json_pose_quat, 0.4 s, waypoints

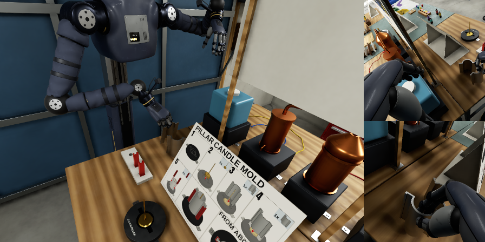R 353 -40 979, 0 34 -94, 100 -1 0, 1, tips 15 39 124, 23 55 125, 6 56 126, -10 42 56, -22 41 51. L 361 241 1295, -13 -22 -97, -87 50 0, 96, tips 15 12 123, 21 -106 124, 4 -106 125, -13 -107 122, -28 -104 102. Base. Camera 860 -591 1511, -50 66 -56, 77 64 7
{"right": {"position": [0.353, -0.040, 0.979], "rotation": [0.123, -0.701, -0.691, -0.122], "gripper": 0.001, "thumb": [0.015, 0.039, 0.124], "index": [0.023, 0.055, 0.125], "middle": [0.006, 0.056, 0.126], "ring": [-0.010, 0.042, 0.056], "little": [-0.022, 0.041, 0.051]}, "left": {"position": [0.361, 0.241, 1.295], "rotation": [0.113, 0.497, -0.858, 0.066], "gripper": 0.096, "thumb": [0.015, 0.012, 0.123], "index": [0.021, -0.106, 0.124], "middle": [0.004, -0.106, 0.125], "ring": [-0.013, -0.107, 0.122], "little": [-0.028, -0.104, 0.102]}, "base": [0.000, 0.000, 0.000]}

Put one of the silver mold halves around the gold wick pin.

{"right": {"position": [0.396, -0.085, 1.080], "rotation": [0.087, -0.814, -0.552, -0.155], "gripper": 0.000, "thumb": [0.016, 0.049, 0.122], "index": [0.023, 0.051, 0.124], "middle": [0.006, 0.051, 0.123], "little": [-0.021, 0.041, 0.051]}, "left": {"position": [0.360, 0.241, 1.295]}}
